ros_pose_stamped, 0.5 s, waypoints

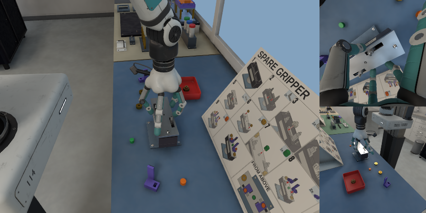R 404 272 93, 0 -2 -100, 99 11 0, 62, tips 0 -37 146, 116 -38 126, 23 33 147, -23 33 148, -114 -37 128. Camera 364 -261 548, 4 77 -64, 100 -6 0
pose: {position: {x: 0.4039, y: 0.2716, z: 0.0925}, orientation: {x: 0.666, y: 0.746, z: -0.009, w: 0.008}}
gripper: {position: 0.0623}
thumb: {thumb_x: 0.0000, thumb_y: -0.0375, thumb_z: 0.1465}
index: {index_x: 0.1159, index_y: -0.0379, index_z: 0.1259}
middle: {middle_x: 0.0231, middle_y: 0.0330, middle_z: 0.1475}
ring: {ring_x: -0.0227, ring_y: 0.0326, ring_z: 0.1476}
little: {little_x: -0.1139, little_y: -0.0368, little_z: 0.1278}

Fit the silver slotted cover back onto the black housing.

pose: {position: {x: 0.4032, y: 0.2723, z: 0.0896}, orientation: {x: 0.666, y: 0.746, z: -0.009, w: 0.008}}
gripper: {position: 0.0477}
thumb: {thumb_x: 0.0000, thumb_y: -0.0267, thumb_z: 0.1426}
index: {index_x: 0.1158, index_y: -0.0379, index_z: 0.1252}
middle: {middle_x: 0.0208, middle_y: 0.0251, middle_z: 0.1455}
ring: {ring_x: -0.0199, ring_y: 0.0246, ring_z: 0.1455}
little: {little_x: -0.1139, little_y: -0.0367, little_z: 0.1277}
